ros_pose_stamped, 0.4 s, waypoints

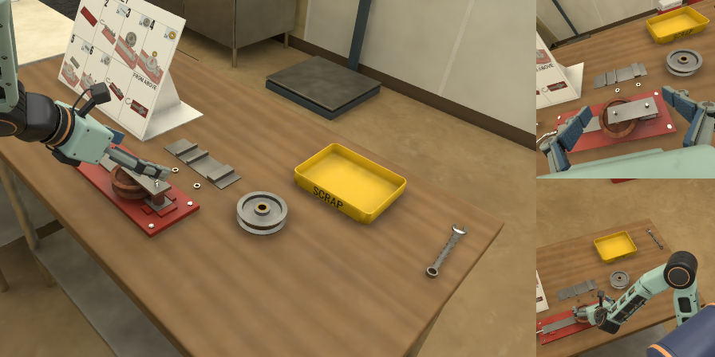R 469 230 110, 74 2 -68, 2 -100 -2, 138. Base. Camera 129 -385 619, 58 51 -63, 69 -72 6
pose: {position: {x: 0.4692, y: 0.2304, z: 0.1095}, orientation: {x: -0.915, y: -0.004, z: -0.403, w: 0.011}}
gripper: {position: 0.1380}
base: {forward: 0.0000, left: 0.0000, turn_left: 0.000}

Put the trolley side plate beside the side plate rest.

pose: {position: {x: 0.4681, y: 0.2283, z: 0.0685}, orientation: {x: -0.916, y: -0.002, z: -0.401, w: 0.009}}
